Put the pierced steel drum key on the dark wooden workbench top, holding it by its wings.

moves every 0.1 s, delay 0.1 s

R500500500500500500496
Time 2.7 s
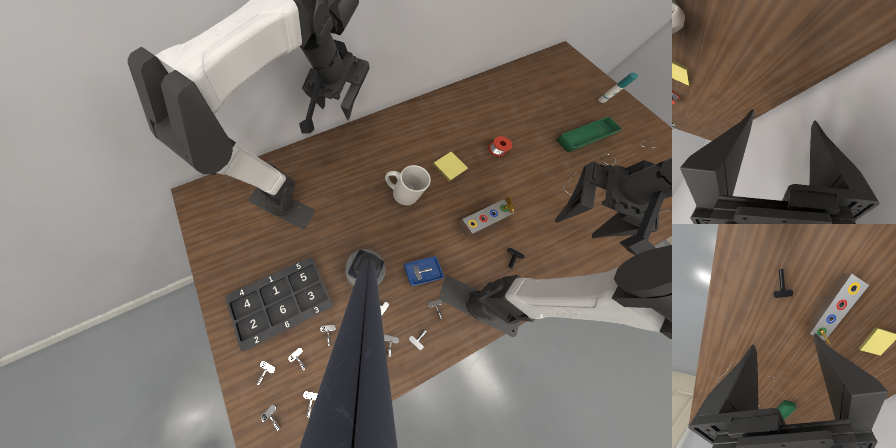C570 R628616291499600499411499546075 L500613369532588536413512548075

R494501504500498500500
R484502511500494499493
R471504516500491499500
R459504519500490498493
R451504515500489498500
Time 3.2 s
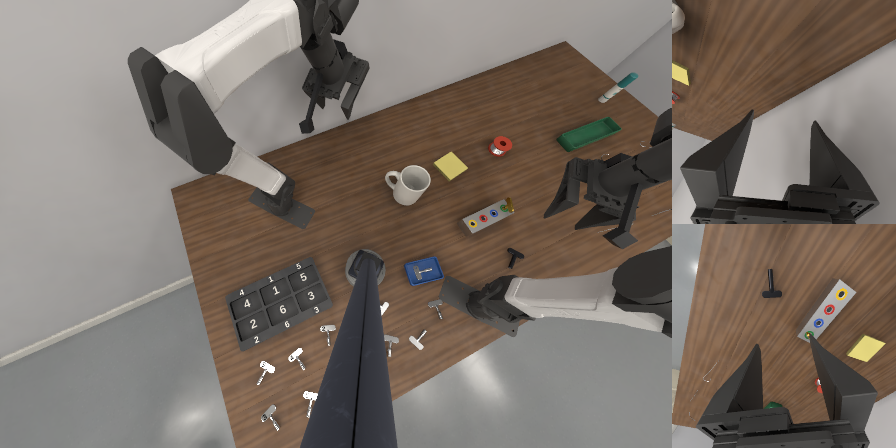C570 R618618297499600499407500537057 L500613369532588536413512548075

R448505509500489498493
R449507500500489498500
R449509494500489498493
R449511487500489498500
R451512482500489498493
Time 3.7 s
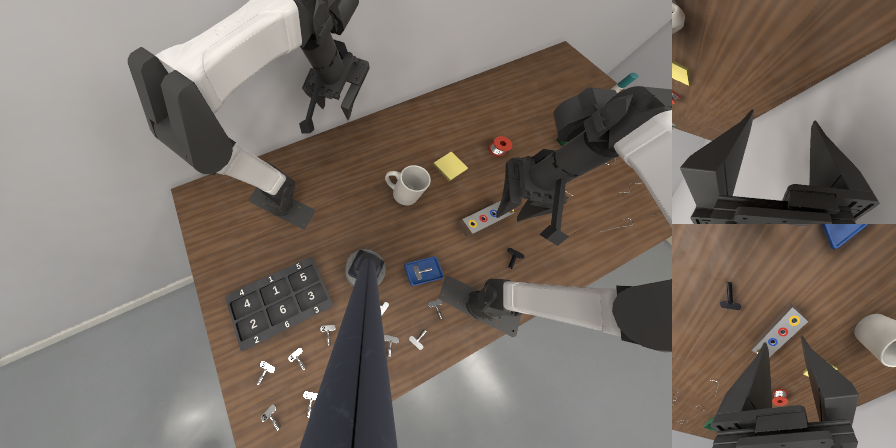C570 R592622298501600499401502517043 L500613369532588536413512548075

R453513477500489497500
R455513473500489497493
R457515470500489498500
R460518468500489498500
R463520467500489497500
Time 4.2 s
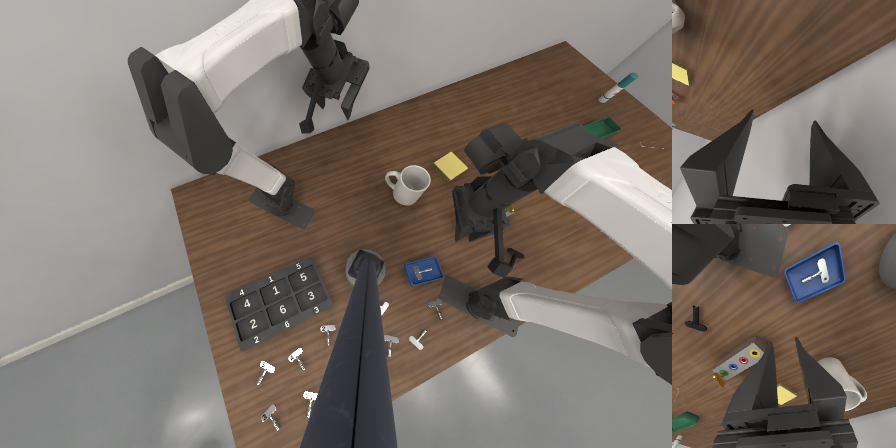C570 R572628287503600499400503500029 L500613369532588536413512548075

R465522467500489497500
R470525469500490498500
R476529472499490498500
R484529478499492497500
R491525485500494498500
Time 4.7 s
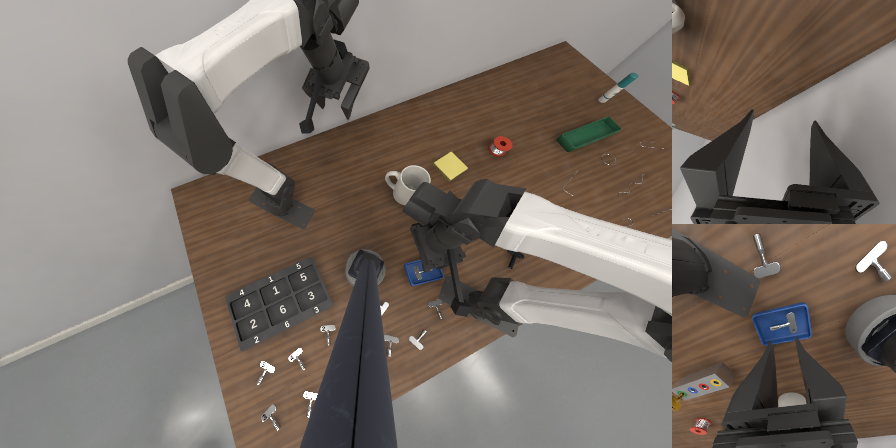C570 R555640271507600500402507479029 L500613369532588536413512548075

R496517492500496499500
R499509496
hold
hold
R502504499
R504510500500501498500
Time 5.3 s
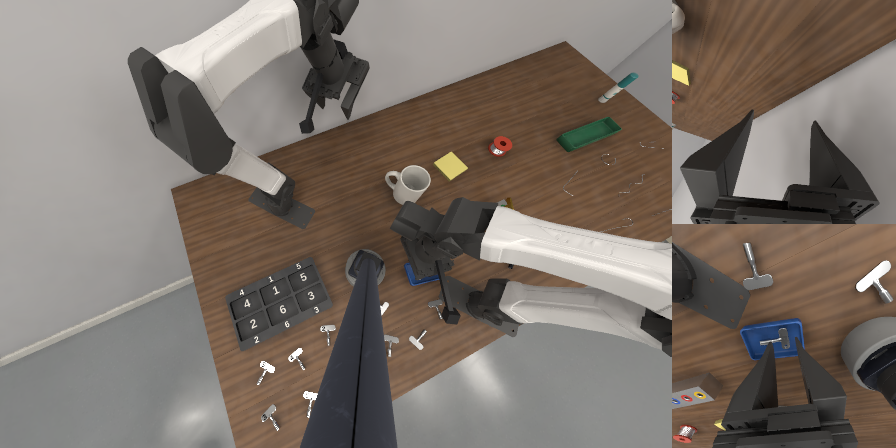C570 R554644269507600501403507476029 L500613369532588536413512548075

R505517500
R504520499500501498500
R502518499
R502514500500502499500
R502511500
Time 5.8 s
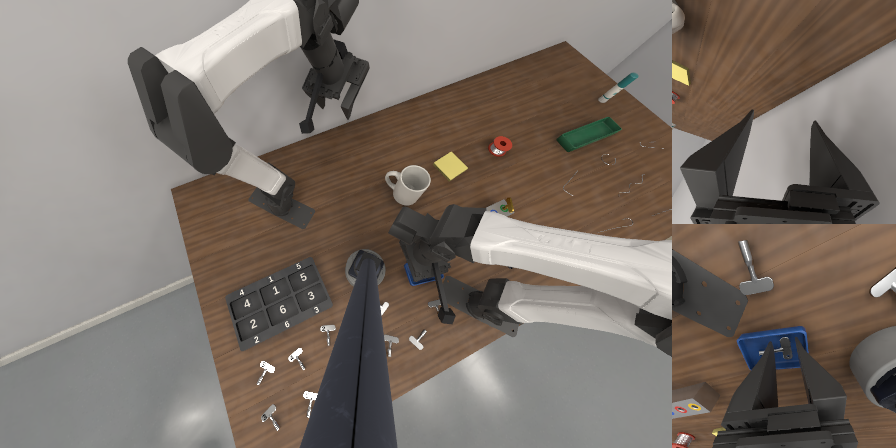C570 R555651269508600500403508477029 L500613369532588536413512548075

R502508500
R502507500
hold
R503507500
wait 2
R503507500500501498471
hold
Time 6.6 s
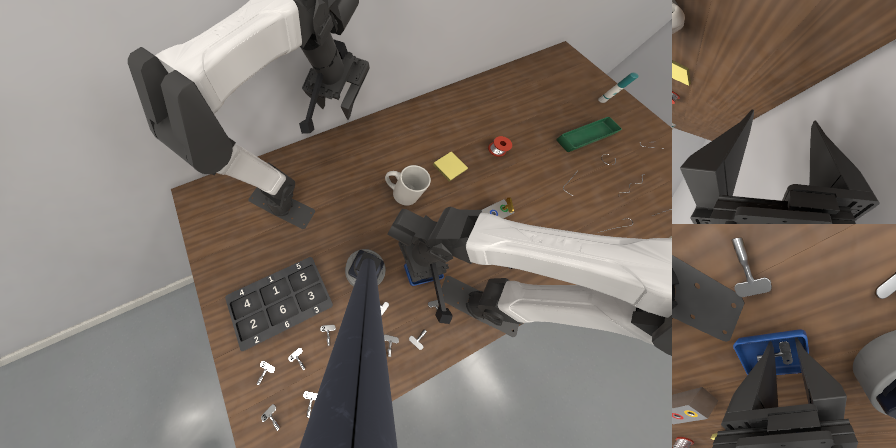C570 R555652269508600500403508478016 L500613369532588536413512548075

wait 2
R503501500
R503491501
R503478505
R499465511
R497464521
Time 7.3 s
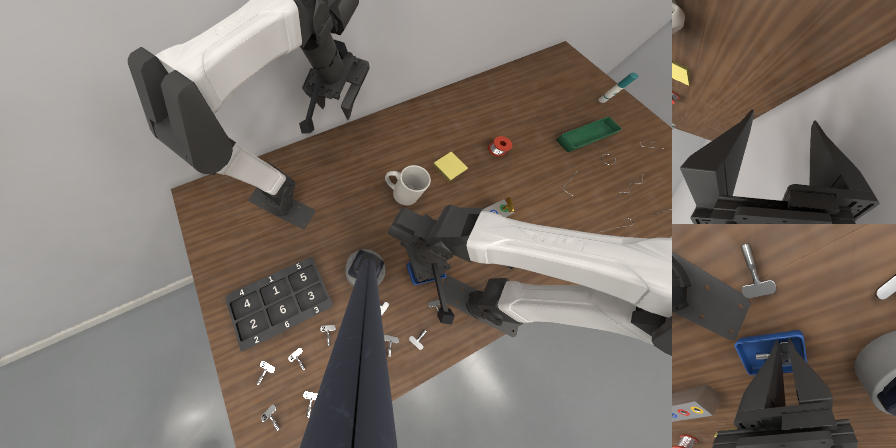C570 R556648269511599499403510478012 L500613369532588536413512548075

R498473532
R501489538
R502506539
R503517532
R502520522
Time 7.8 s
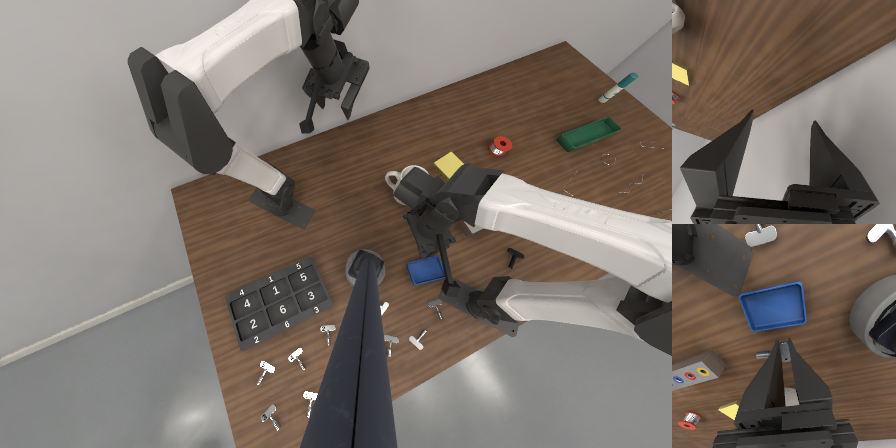C570 R555642285509600500403509479012 L500613369532588536413512548075

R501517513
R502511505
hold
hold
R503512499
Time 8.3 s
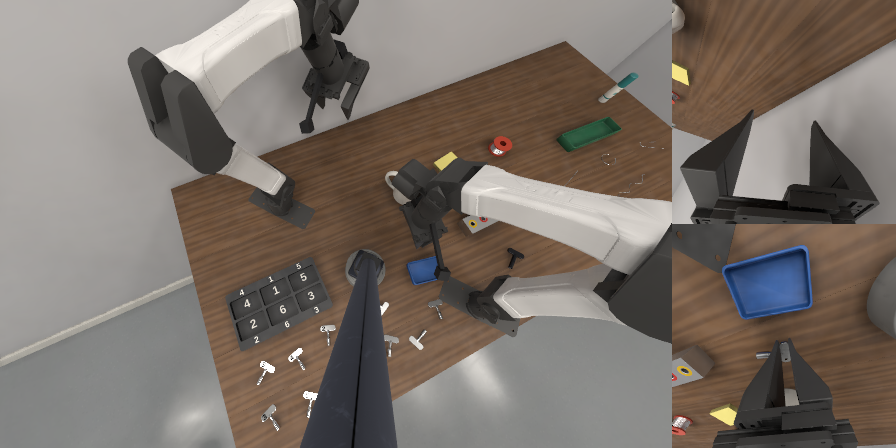C570 R555646289508600501403508479012 L500613369532588536413512548075

R503520499
R503520499
R502514500
R502510501
R503508500
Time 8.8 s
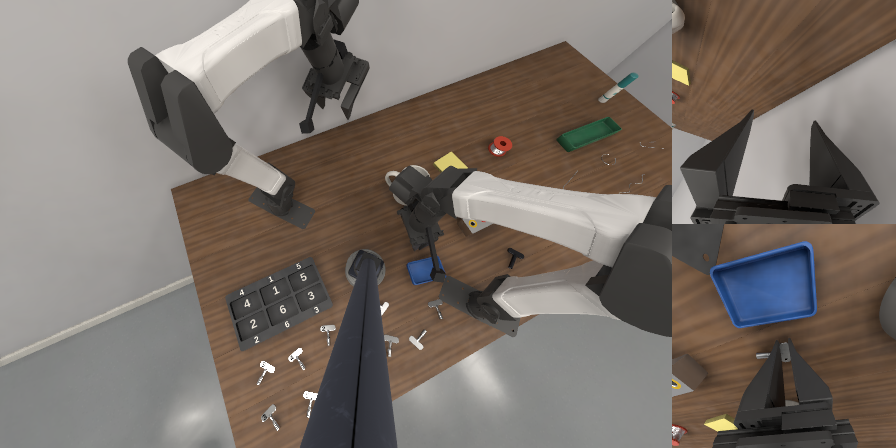C570 R555652289508600501403508479012 L500613369532588536413512548075

hold
hold
R502509499499499499516
hold
R503508500
R503505500500500499500
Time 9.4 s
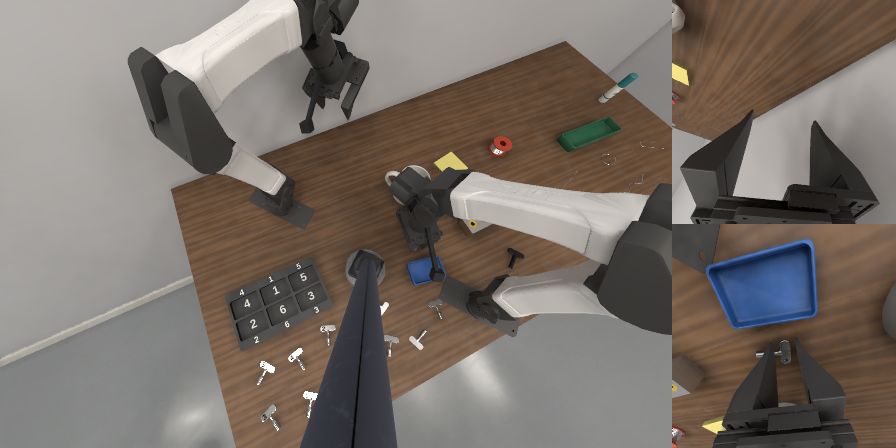C570 R555653289508600500403508478028 L500613369532588536413512548075

R502496500
R502479500
R502460502
R499446505
R500445505502500501540
R501452502501500501540
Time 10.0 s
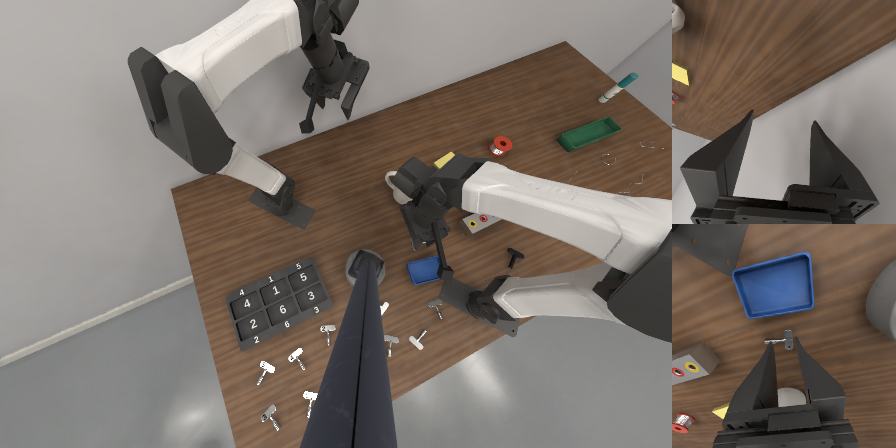C570 R555638289509600499403509478028 L500613369532588536413512548075

R502467500501500500538
R501482500
hold
hold
hold
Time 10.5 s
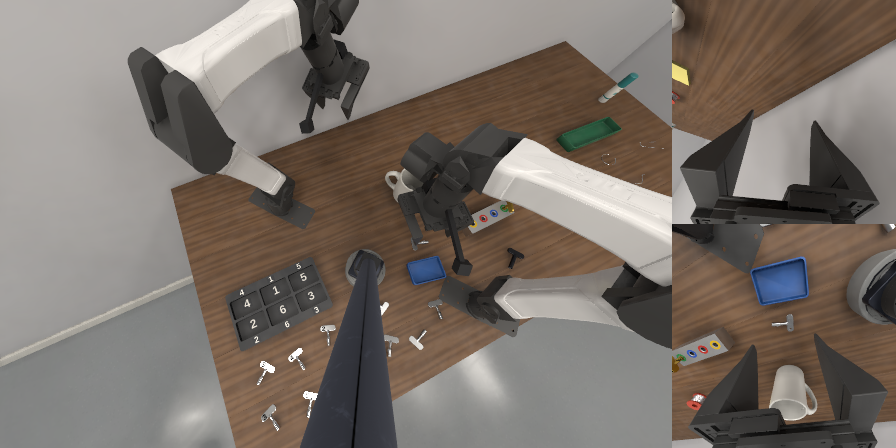C570 R556628289510599499403509478075 L500613369532588536413512548075

hold
hold
hold
hold
hold
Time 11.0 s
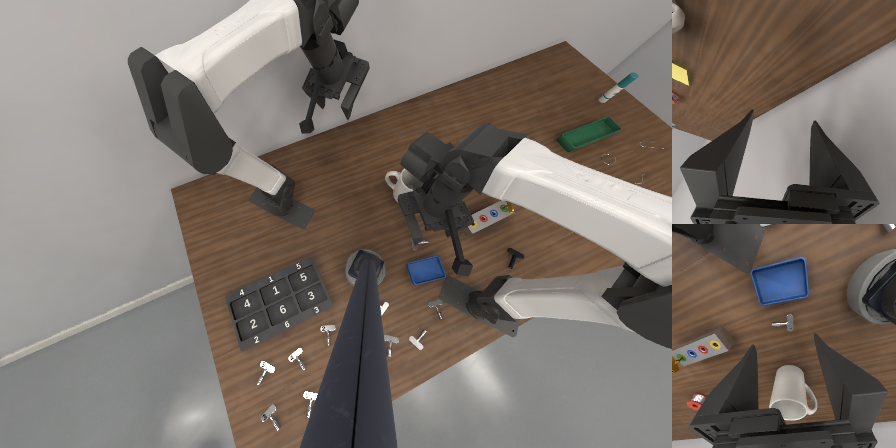C570 R556628289510600499403509478075 L500613369532588536413512548075

hold
hold
hold
hold
hold
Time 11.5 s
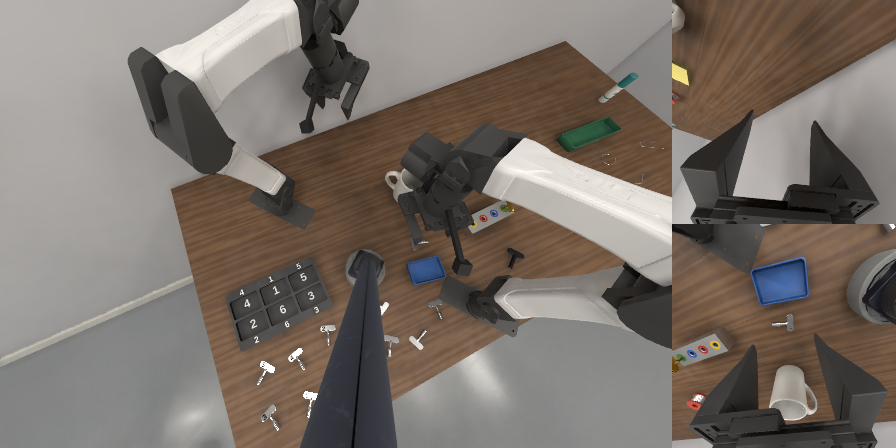C570 R556628289510600499403509478075 L500613369532588536413512548075

done
